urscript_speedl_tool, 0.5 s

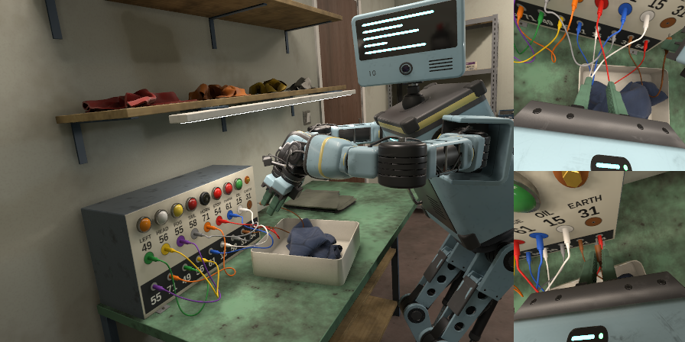R -8 381 1281, -48 82 32, 55 0 83, 11. L 16 350 1080, -47 83 31, 56 0 83, 27. Base. Camera 560, -2 20 98, 99 10 0

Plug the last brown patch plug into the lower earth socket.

speedl(in_tool([0.015, 0.000, 0.029, 0.00, 0.00, 0.00]), a=5) # right
rq_move(255) # right
speedl(in_tool([0.000, 0.000, 0.000, 0.00, 0.00, 0.00]), a=5) # left
rq_move(182) # left
set_base([0.000, 0.000, 0.000])
